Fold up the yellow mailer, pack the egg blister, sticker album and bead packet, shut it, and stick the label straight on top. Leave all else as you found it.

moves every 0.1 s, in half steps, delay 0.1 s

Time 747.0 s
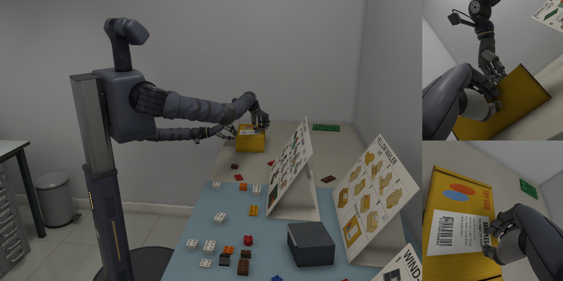C521 R557656689503600499560500580021t515529624i521565625m504565625r488566622l472567609e512605595 L524666694587549490453587518008t515465624i521442625m504442625r488441622l473440609e398651684

R484516505
R469514503
R461514505
R459514506t504497501
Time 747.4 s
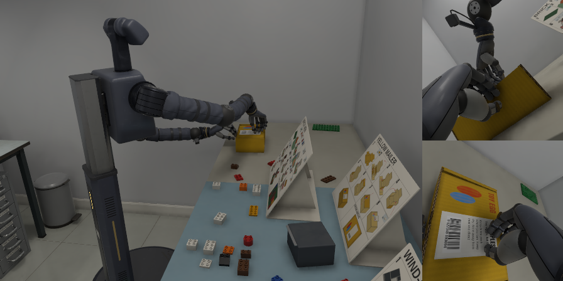C521 R554658690505600500559497581019t512531623i521565625m504565625r488566622l472567609e511607595 L524666694587549490453587518008t515465624i521442625m504442625r488441622l473440609e398651684

R457514506i500500501
R457514506t504496502
R458514505t505495502
R458516505
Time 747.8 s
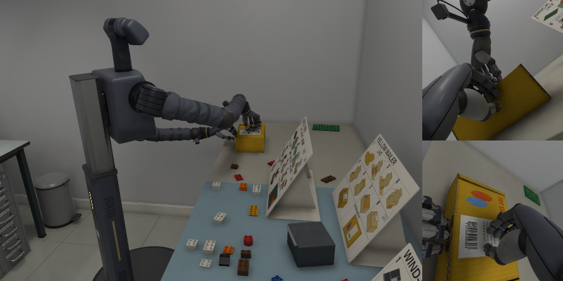C521 R546658692506600500559497581019t514531624i521565625m504565625r488566622l472567609e511609594 L524666694587549490453587518008t515465624i521442625m504442625r488441622l473440609e398651684

R458516505t503496501e498508497
R461512505t504495501
R484494505t505494502
R515476505t503494501
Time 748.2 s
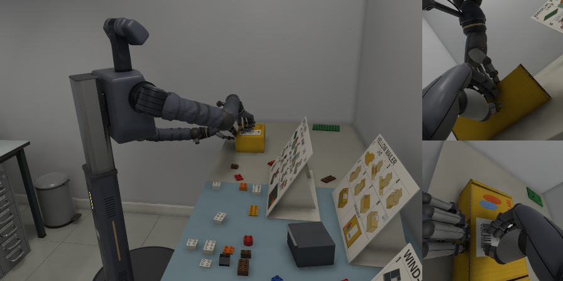C521 R538658693506600500559497581019t515531624i521565626m504565625r488566622l472567609e510610594 L524666694587549490453587518008t515465624i521442625m504442625r488441622l473440609e398651684

R556474507t500498500
R582488508t498502499
R583504509t497503499
R569512509e481468545
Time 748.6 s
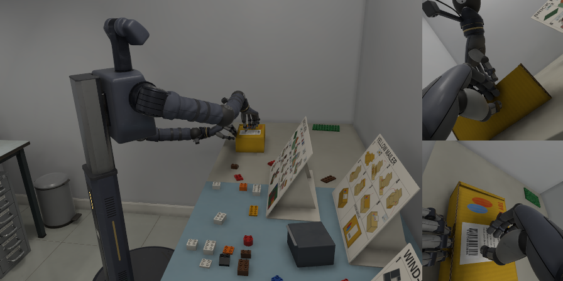C521 R548655695505600499559498581024t517526625i521565626m504565625r488566622l472567609e510606598 L524666694587549490453587518008t515465624i521442625m504442625r488441622l473440609e398651684

R541518505e488474533
R515522502e492488517
R488516503e502500499
R472514503e508508486
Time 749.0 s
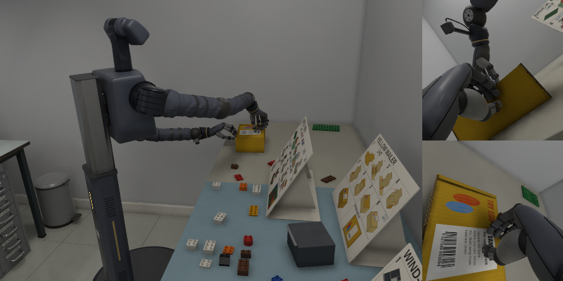C521 R557658696505600499558498581022t515528624i521564626m504565625r488566622l472567609e507600605 L524667694587549490453587518008t515465624i521442625m504442625r488441622l473440609e398651684

R464514506e508512483
R459514506
R455514504i501501500
R454514505t503498501
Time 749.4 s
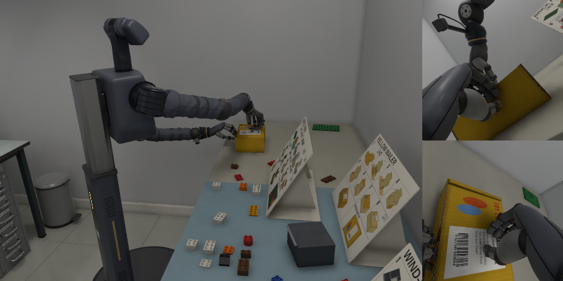C521 R551658697506600500559497581019t512531624i521565626m504565625r488566622l472567609e509601602 L524666694587549490453587518008t515465624i521442625m504442625r488441622l473440609e398651684

R458514505t503498501
R458514505t503497501
R458514505
R461514505t504495502
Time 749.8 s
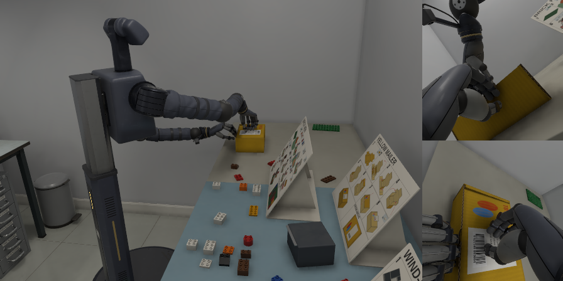C521 R543658698506600500559497581019t513532624i521565625m504565625r488566622l472567609e509603600 L524666694587549490453587518008t515465624i521442625m504442625r488441622l473440609e398651684

R473514502
Rt504494502i499500500
R494514499t505493501i499499500
hold
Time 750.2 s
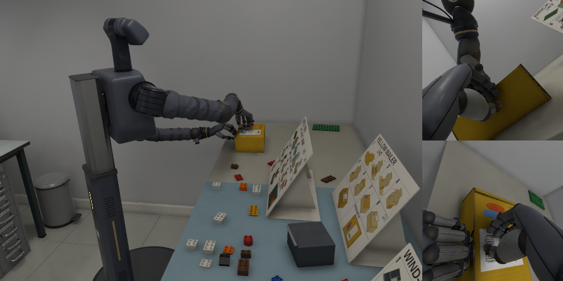C521 R538658699506600500559497581018t513532624i521565625m504565625r488566622l472567609e509604600 L524666694587549490453587518008t515465624i521442625m504442625r488441622l473440609e398651684

R496510498t505491501i500500499l500501500 L497500502i500499500m500499500r500499500l500499500
R494488494500502500500i500501500 L479496508
R494466490t503490501i500504500m500503500r500503500l500503500 L462490512t500503500i500496500m500496500r500496500l500496500
R492458479503506498500t499496500l500503500 L463484513r500497500
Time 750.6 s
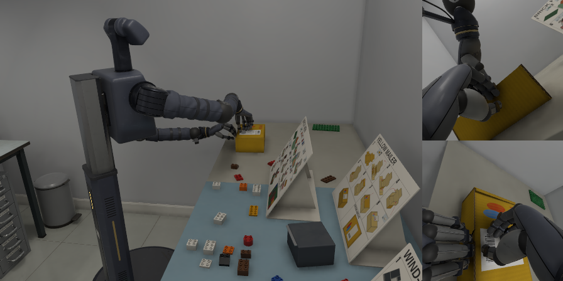C521 R537658699505600499559498581024t518526625i521565625m504565625r488565622l473568609e509604600 L523666695587549490453587518008t515465624i521442625m504442625r488441622l473439609e396651684

R489468467503508498500t497499500i500505500m500505500r500505500l500505500e526492463 L478482514t500505500i500496500m500496500r500496500l500496500
R490478461503508498500r500504500e526494458 L491482512t500504500i500496500m500496500r500496500l500497500
R491480463503508498500t498499500i500504500m500505500r500505500l500505500 L497484514t500504500i500496500m500496500r500496500l500496500
R490482464503508498500t499498500i500503500m500504500r500504500 L495484515t500505500i500496500m500495500r500496500l499496500
